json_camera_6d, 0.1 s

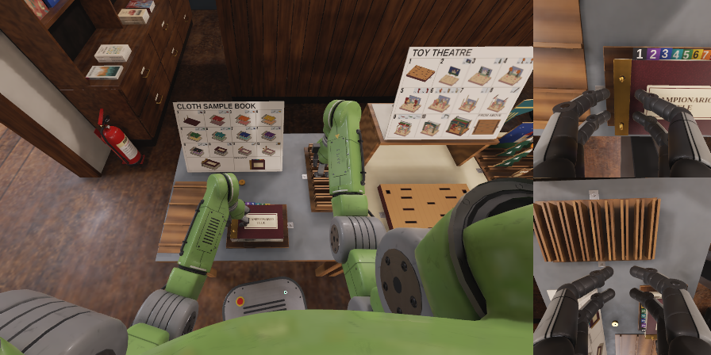R 194 -32 793, 0 50 87, 1 87 -50, 22, tips 19 -19 146, 18 19 146, -18 19 146, -18 -19 146. L -117 153 811, 0 49 87, 100 1 -1, 34, tips 18 25 147, 18 -25 147, -18 -25 147, -18 24 146. Base. Head -10 60. Camera 1649, 0 -50 -87
{"right": {"position": [0.194, -0.032, 0.793], "rotation": [1.000, -0.005, 0.006, 0.007, 0.866, -0.500], "gripper": 0.022, "thumb": [0.019, -0.019, 0.146], "index": [0.018, 0.019, 0.146], "middle": [-0.018, 0.019, 0.146], "ring": [-0.018, -0.019, 0.146]}, "left": {"position": [-0.117, 0.153, 0.811], "rotation": [0.009, -0.870, 0.493, 1.000, 0.007, -0.005], "gripper": 0.034, "thumb": [0.018, 0.025, 0.147], "index": [0.018, -0.025, 0.147], "middle": [-0.018, -0.025, 0.147], "ring": [-0.018, 0.024, 0.146]}, "base": [0.000, 0.000, 0.000], "head": [-0.175, 1.046]}

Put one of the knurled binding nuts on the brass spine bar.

{"right": {"position": [0.194, -0.032, 0.793], "rotation": [1.000, -0.005, 0.006, 0.007, 0.866, -0.500], "gripper": 0.022, "thumb": [0.019, -0.018, 0.147], "index": [0.018, 0.019, 0.146], "middle": [-0.018, 0.019, 0.146], "ring": [-0.018, -0.019, 0.146]}, "left": {"position": [-0.120, 0.146, 0.800], "rotation": [0.009, -0.870, 0.493, 1.000, 0.007, -0.005], "gripper": 0.034, "thumb": [0.018, 0.025, 0.147], "index": [0.018, -0.025, 0.147], "middle": [-0.018, -0.025, 0.147], "ring": [-0.018, 0.025, 0.147]}, "base": [0.000, 0.000, 0.000], "head": [-0.175, 1.046]}
